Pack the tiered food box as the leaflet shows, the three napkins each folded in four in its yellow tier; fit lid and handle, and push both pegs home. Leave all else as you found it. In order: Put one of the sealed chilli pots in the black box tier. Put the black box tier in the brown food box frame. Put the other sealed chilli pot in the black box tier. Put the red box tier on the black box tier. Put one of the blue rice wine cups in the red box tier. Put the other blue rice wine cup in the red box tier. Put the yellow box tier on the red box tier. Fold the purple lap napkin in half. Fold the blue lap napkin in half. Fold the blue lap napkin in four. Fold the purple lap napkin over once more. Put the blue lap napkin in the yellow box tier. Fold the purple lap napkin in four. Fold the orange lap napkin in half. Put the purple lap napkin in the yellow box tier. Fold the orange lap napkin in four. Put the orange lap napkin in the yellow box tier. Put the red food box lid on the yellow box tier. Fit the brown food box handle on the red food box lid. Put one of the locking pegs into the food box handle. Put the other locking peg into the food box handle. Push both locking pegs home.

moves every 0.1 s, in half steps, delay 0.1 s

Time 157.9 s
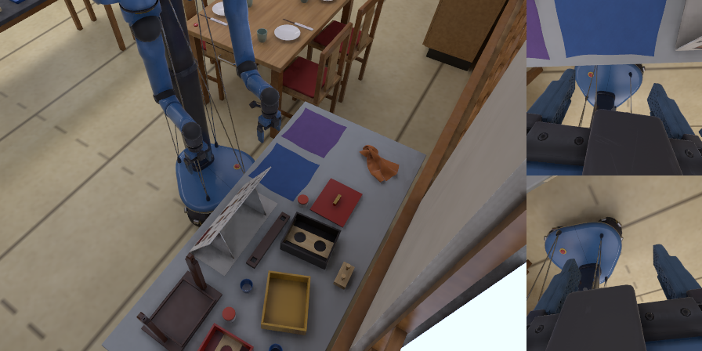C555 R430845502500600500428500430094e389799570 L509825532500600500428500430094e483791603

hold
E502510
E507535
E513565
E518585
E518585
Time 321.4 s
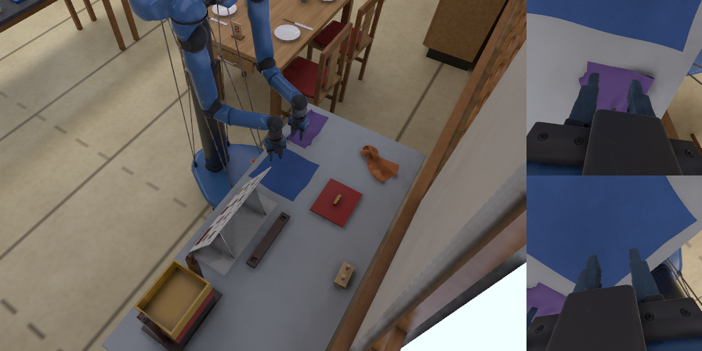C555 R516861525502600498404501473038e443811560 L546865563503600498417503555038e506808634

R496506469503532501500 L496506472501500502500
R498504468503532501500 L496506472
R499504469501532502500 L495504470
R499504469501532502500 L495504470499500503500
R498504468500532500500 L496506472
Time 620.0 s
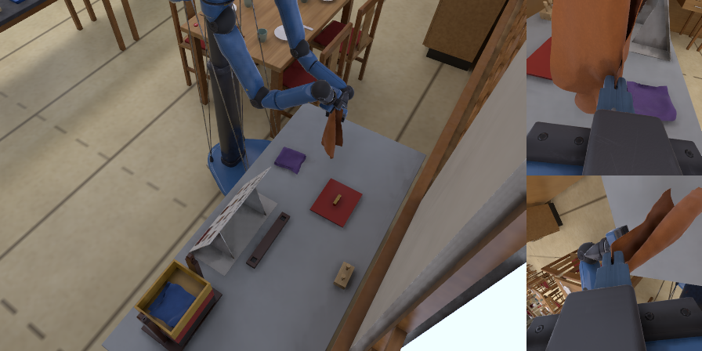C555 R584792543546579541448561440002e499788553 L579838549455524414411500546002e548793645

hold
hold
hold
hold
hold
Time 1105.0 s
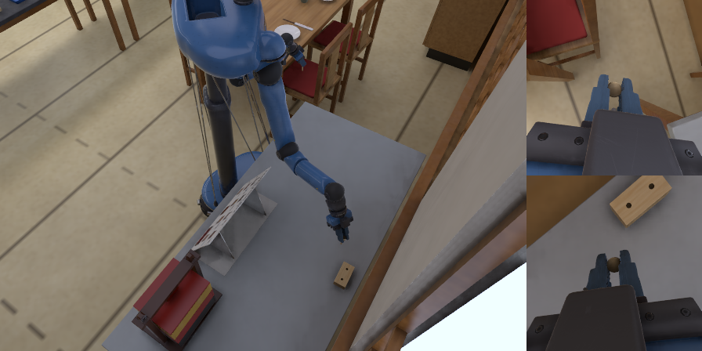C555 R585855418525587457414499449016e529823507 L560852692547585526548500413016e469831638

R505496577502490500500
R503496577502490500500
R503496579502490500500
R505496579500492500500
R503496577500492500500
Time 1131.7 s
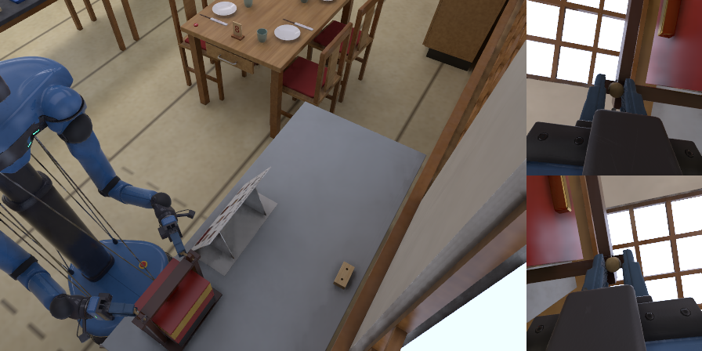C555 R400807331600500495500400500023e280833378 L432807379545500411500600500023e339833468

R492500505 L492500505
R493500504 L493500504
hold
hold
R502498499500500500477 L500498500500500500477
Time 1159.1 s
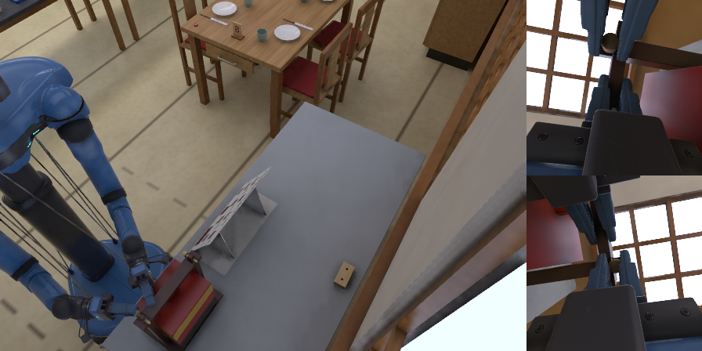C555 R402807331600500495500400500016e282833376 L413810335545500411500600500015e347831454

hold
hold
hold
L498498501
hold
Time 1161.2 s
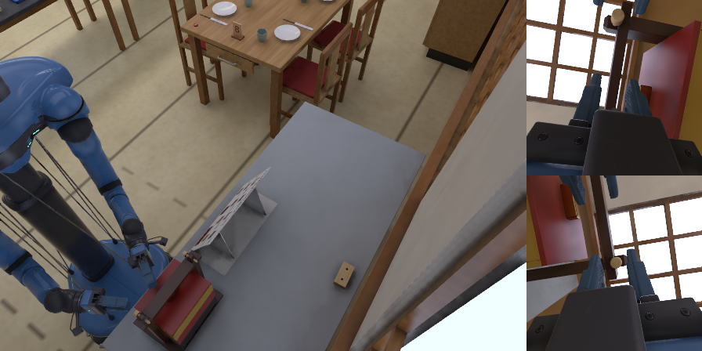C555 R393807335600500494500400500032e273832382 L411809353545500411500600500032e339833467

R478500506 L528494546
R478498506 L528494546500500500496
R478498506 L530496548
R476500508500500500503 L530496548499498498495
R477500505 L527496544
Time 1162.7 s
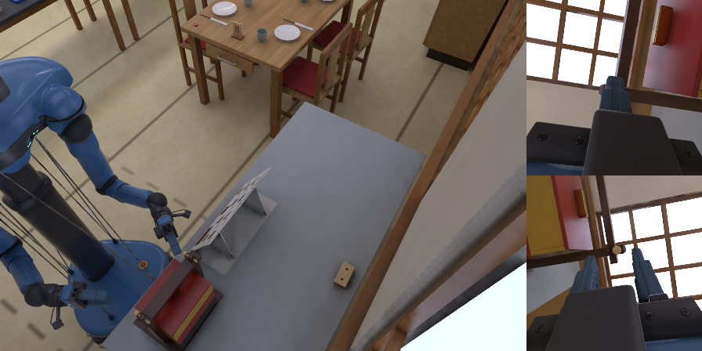C555 R377807340600500494500400500044e261829394 L428807379545500411501600500000e336833469

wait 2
L502500499
L503500498
L503498498
L503498498
L503500498
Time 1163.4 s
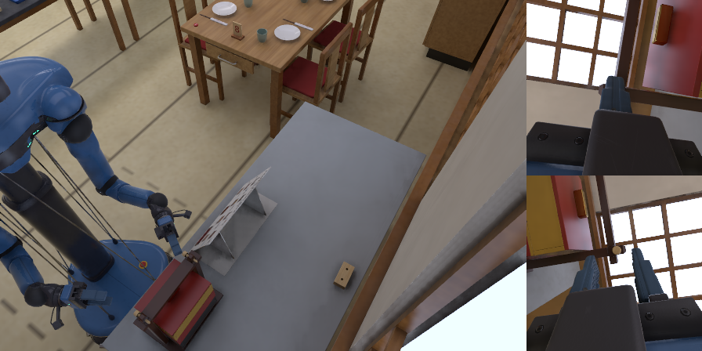C555 R377807340600500494500400500044e261829394 L429807379545500411501600500000e337833469

L503500498
L503500498
L503500498
L503500498
hold
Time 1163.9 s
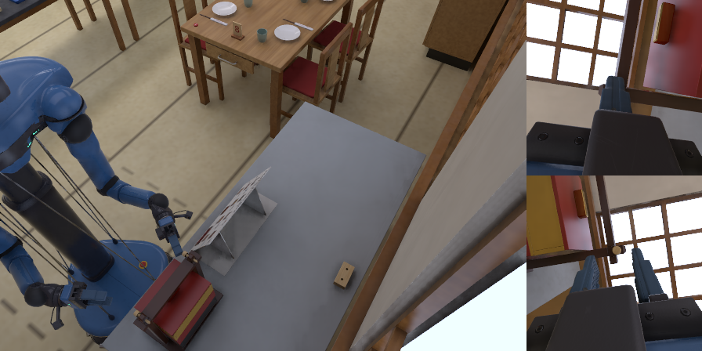C555 R377807340600500494500400500044e261829394 L430807378545500411501600500000e338833468

L502500499
hold
L503498498
hold
R500500500 L503500498
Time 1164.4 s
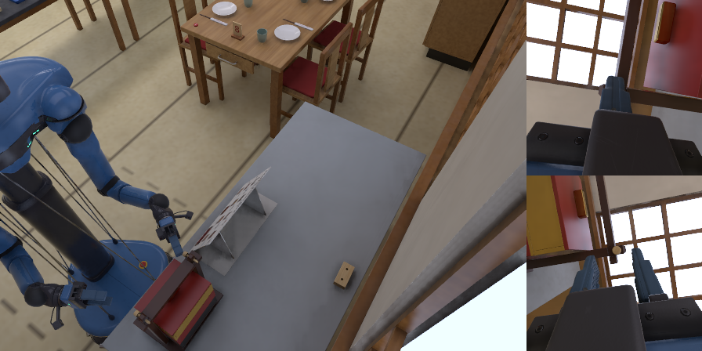C555 R377807340600500494500400500044e261829394 L430807378545500411501600500000e338833468

hold
L505500497
hold
L500500500
hold
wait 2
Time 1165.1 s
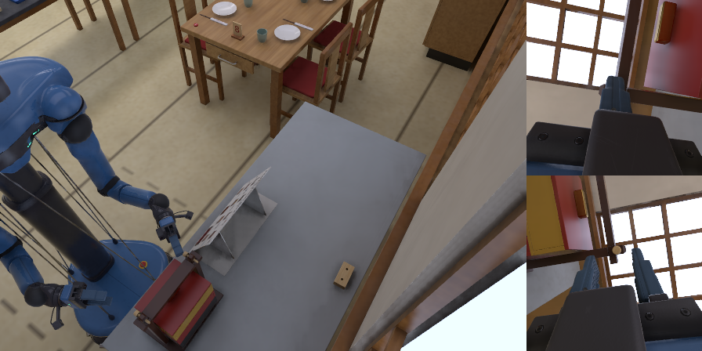C555 R377807340600500494500400500044e261829394 L430807378545500411501600500000e338833468

hold
hold
L497500502
L493500504
L490500506
L485500509500500500510
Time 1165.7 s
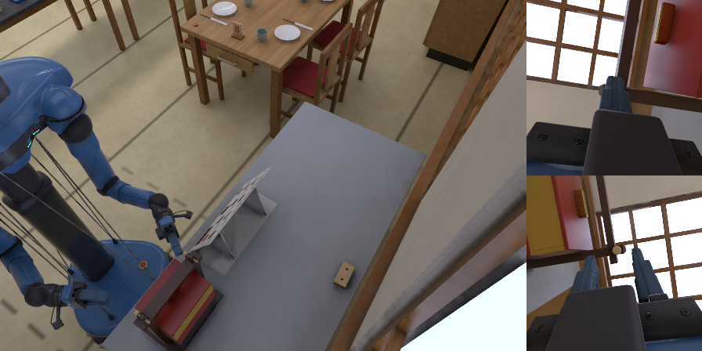C555 R377807340600500494500400500044e261829394 L430807378545500411501600500000e338833469

L482498513500500500506
L482498516500500500512
L478500521
L476500526500500500522
L476500529
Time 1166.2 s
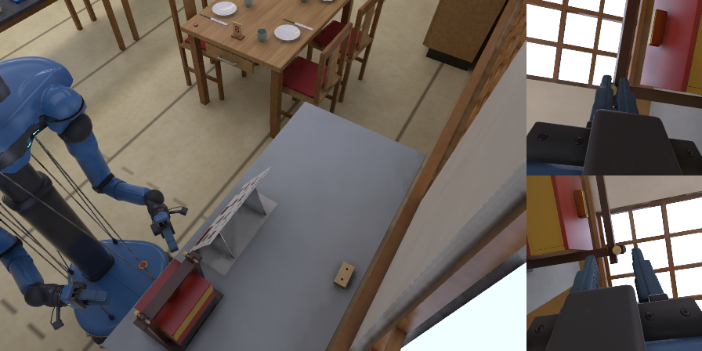C555 R377807340600500494500400500044e261829394 L424807383545500411500600500004e332833472

L476498529500500500530
L474498530
L476500529500500500538
L479500527
L480500524500500500523
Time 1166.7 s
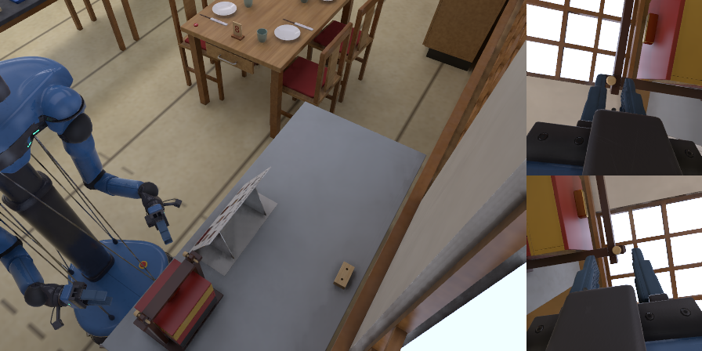C555 R377807340600500494500400500044e261829394 L417807392546500411500600500036e321831476

L484500519
L488498515
hold
hold
hold
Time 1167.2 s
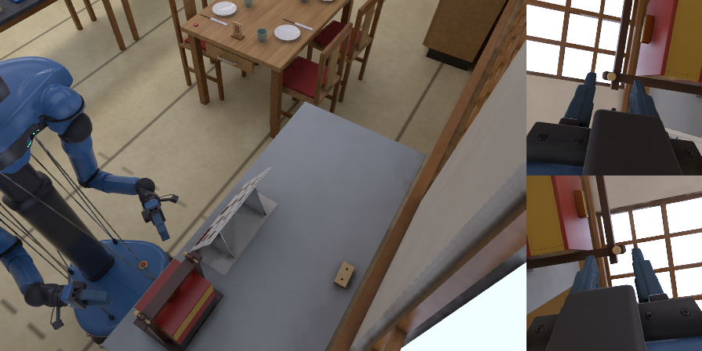C555 R377807340600500494500400500044e261829394 L414807396546500411500600500045e317830477

hold
hold
hold
hold
hold
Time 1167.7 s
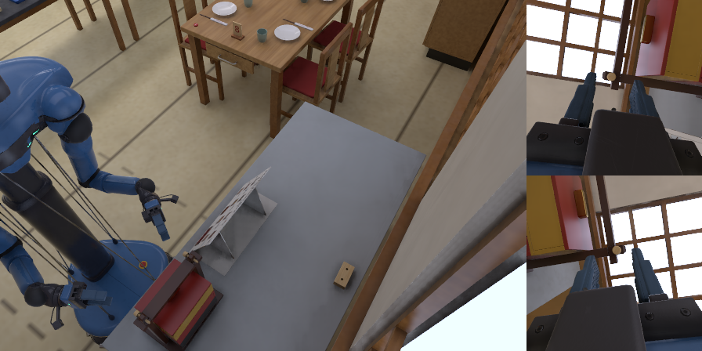C555 R377807340600500494500400500044e261829394 L414807395546500411500600500045e317830477

hold
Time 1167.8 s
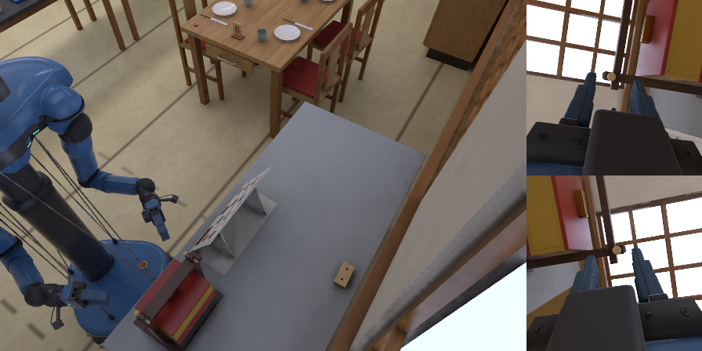C555 R377807340600500494500400500044e261829394 L414807395546500411500600500045e317830477

hold
hold
hold
hold
hold
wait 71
done
